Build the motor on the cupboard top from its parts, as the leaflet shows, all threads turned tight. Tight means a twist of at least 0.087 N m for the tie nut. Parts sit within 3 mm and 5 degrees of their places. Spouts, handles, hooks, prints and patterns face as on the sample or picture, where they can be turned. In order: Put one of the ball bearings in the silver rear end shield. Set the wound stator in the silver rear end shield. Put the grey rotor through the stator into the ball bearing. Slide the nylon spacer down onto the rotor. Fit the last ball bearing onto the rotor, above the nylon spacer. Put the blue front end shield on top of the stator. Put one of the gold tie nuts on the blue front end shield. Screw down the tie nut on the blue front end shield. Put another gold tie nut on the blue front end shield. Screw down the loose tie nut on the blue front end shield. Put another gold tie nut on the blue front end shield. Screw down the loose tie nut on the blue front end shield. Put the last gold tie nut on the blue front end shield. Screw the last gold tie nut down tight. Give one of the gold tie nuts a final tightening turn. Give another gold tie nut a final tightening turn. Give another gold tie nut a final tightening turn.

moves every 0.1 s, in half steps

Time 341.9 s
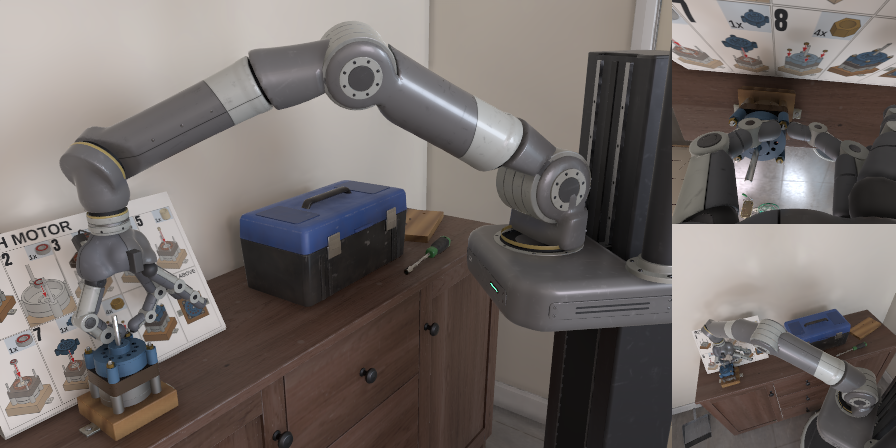C518 R412610457500600500563500578007t500484658i530625657m500514660r470624657e506509460

hold
Rt500500499m500495500
Rt500503497i500499501m500494496
Rt500511493i500494505m500484489r500494505
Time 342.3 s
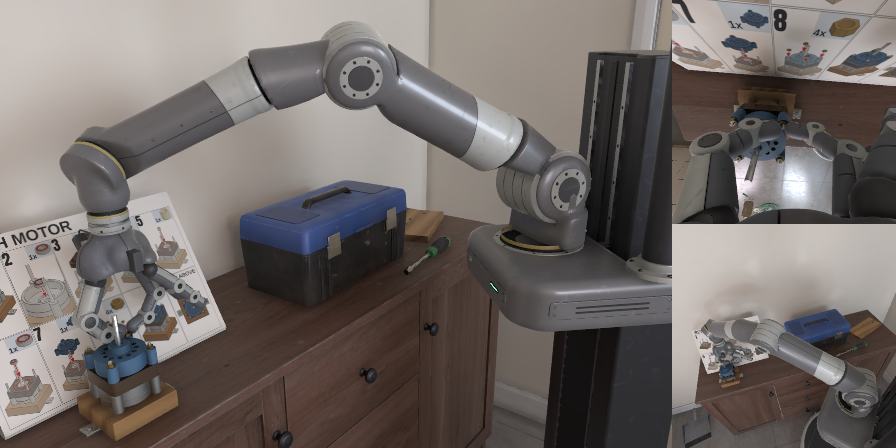C518 R412610457500600500563500578003t500484658i530624657m500511660r470624657e506509460

Rt500518488i500493506m500475481r500493506
R500500500500512500500t500520487i500492506m500472479r500492506
R500500500500534500500i500492506m500471478r500492506
R500500500500550500500i500492506r500492506
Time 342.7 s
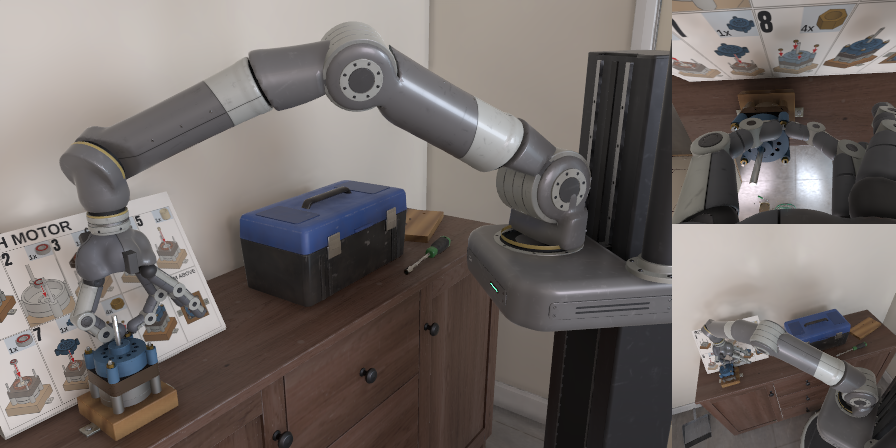C518 R412610457500600500575500566003t500485659i530615665m500512661r470614665e506510459

R500500500500554500500i500492505r500492505
R500500500500554500500i500492505r500492505
R500500500500552500500i500492505r500492505
R500500500500540500500i500492505r500492505
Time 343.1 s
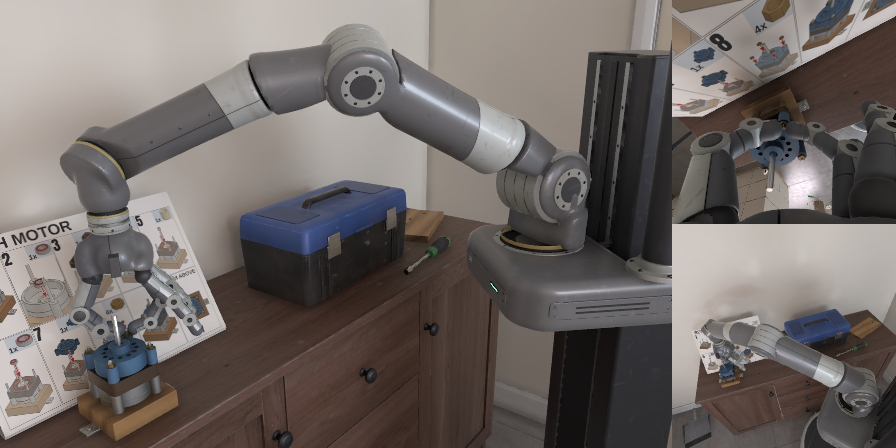C518 R412610457500600500595500531003t500485659i530605671m500512661r470604672e507511456

R500500500500520500500i500492505r500492505
Ri500492504r500494503
hold
hold
Rt500510494i500501500m500483490r500501500
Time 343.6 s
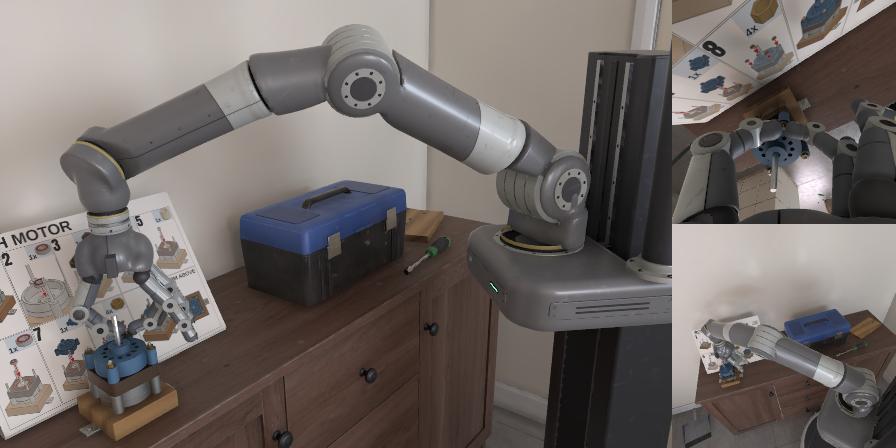C518 R412610457500600500596500527003t500485659i530596676m500512661r470597676e507511455

Rt500499500i500502499m500499500
Rt500498500i500502499m500501500
Rt500497500m500503500
Rt500496500m500505500
